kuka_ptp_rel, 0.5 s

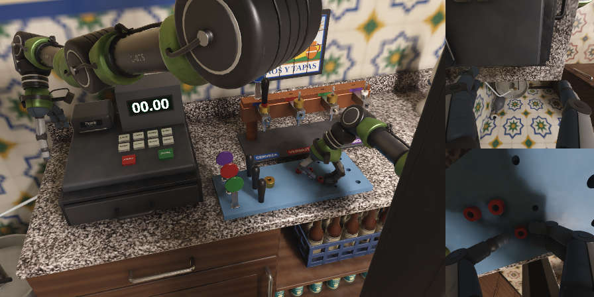R joints -5 -3 93 39 -73 109, 465 -117 926, 1 3 -100, -35 -94 -3, 25, tips 0 -22 129, 12 21 130, -12 21 131. L joints 35 63 24 -28 -116 -48, 580 627 1149, 0 0 -100, -99 12 0, 126, tips 0 75 145, 12 -74 147, -12 -74 147. Torso joints 825. Base. Camera -289 327 1687, 79 -15 -60, -21 -98 -4

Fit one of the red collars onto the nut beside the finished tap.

R: PTP_REL {A1 0.02, A2 0.16, A3 -0.47, A4 0.08, A5 0.22, A6 -0.21}
R: GRIP(8.9)
R: SET_thumb({thumb_x 0.0, thumb_y 3.6, thumb_z 0.8})
R: SET_index({index_x 0.0, index_y -5.9, index_z -0.1})
R: SET_middle({middle_x 0.0, middle_y -6.1, middle_z -0.2})
L: PTP_REL {A1 -0.04, A2 0.18, A3 -0.39, A4 0.04, A5 0.15, A6 0.14}
